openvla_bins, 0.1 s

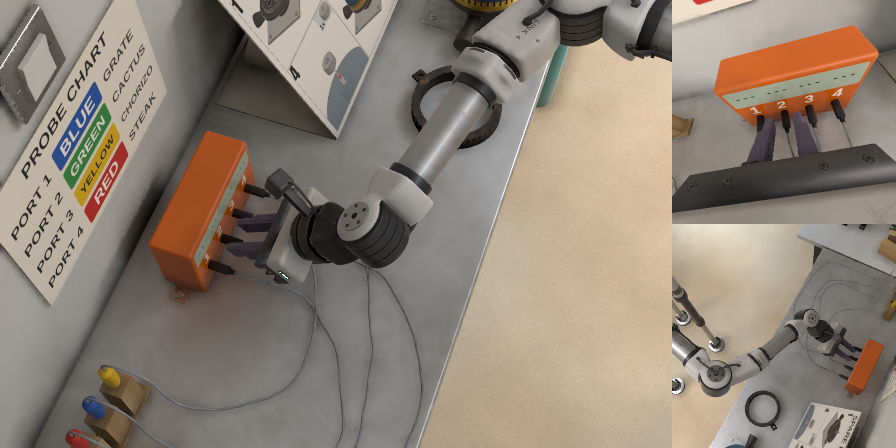R -119 17 1269, -72 4 69, 35 -85 41, 26. Camera 1196, -5 -45 -89

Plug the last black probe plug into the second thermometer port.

139 128 118 128 128 128 152
